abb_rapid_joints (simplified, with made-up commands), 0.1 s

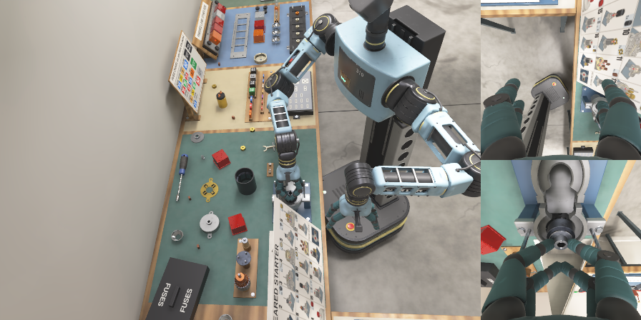R joints 57 1 -71 80 -130 75 99, 473 148 901, 19 37 -91, -87 49 2, 15, tips 19 -15 130, 19 16 131, -19 5 127, -19 -5 127. L joints 121 85 -108 110 -82 102 -6, 402 407 1076, 0 -1 -100, 86 -52 0, 112, tips 19 66 131, 19 -66 131, -19 -66 131, -19 66 131. Torso joints 724. Base. Camera 774 800 2124, -14 -59 -80, -89 43 -16
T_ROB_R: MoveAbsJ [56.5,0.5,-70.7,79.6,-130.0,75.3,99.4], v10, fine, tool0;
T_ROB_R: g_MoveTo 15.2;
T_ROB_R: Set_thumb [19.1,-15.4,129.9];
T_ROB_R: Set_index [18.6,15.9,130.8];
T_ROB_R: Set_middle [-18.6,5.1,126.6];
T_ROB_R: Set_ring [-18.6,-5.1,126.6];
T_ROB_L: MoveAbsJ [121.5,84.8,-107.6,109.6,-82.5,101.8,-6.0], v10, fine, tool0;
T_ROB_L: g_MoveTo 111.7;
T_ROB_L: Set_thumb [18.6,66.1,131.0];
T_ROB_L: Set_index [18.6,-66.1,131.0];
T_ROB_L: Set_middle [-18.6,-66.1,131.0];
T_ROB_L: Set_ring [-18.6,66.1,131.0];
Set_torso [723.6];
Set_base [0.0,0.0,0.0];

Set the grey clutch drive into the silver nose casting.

T_ROB_R: MoveAbsJ [56.1,0.6,-71.1,79.4,-130.3,74.7,99.3], v30, fine, tool0;
T_ROB_R: g_MoveTo 0.2;
T_ROB_R: Set_thumb [18.8,5.0,119.8];
T_ROB_R: Set_index [18.6,-17.1,111.7];
T_ROB_R: Set_middle [-18.6,-14.0,114.3];
T_ROB_R: Set_ring [-18.6,14.0,114.3];
Set_base [0.0,0.1,0.0];
